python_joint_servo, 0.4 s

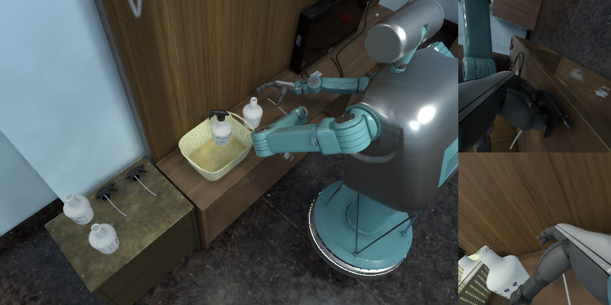R joints 48 16 -45 70 97 -14 10, 650 10 88, 7 95 -32, 100 -9 -4, 96, tips 15 -19 119, 21 113 120, 4 113 121. L joints 74 21 -101 94 11 -32 11, 522 -39 11, 50 -3 -86, -2 100 -5, 40, tips 15 -19 124, 21 -74 125, 4 -75 125. Torso joints 69. Base. Camera -46 901 1225, 42 -39 -82, -67 -74 1
right.servo_j([0.829, 0.284, -0.783, 1.218, 1.689, -0.250, 0.168])
right.gripper.move(0.096)
right.move_thumb(0.015, -0.019, 0.119)
right.move_index(0.021, 0.113, 0.120)
right.move_middle(0.004, 0.113, 0.121)
left.servo_j([1.296, 0.372, -1.760, 1.637, 0.189, -0.551, 0.197])
left.gripper.move(0.040)
left.move_thumb(0.015, -0.019, 0.124)
left.move_index(0.021, -0.074, 0.125)
left.move_middle(0.004, -0.075, 0.125)
torso.move(0.069)
base.move(0.000, 0.000, 0.000)

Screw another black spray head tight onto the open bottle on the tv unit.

right.servo_j([0.829, 0.284, -0.783, 1.218, 1.689, -0.251, 0.167])
right.move_index(0.021, 0.113, 0.121)
left.servo_j([1.290, 0.367, -1.759, 1.620, 0.185, -0.541, 0.196])
left.gripper.move(0.028)
left.move_thumb(0.016, -0.024, 0.124)
left.move_index(0.021, -0.068, 0.125)
left.move_middle(0.004, -0.066, 0.125)
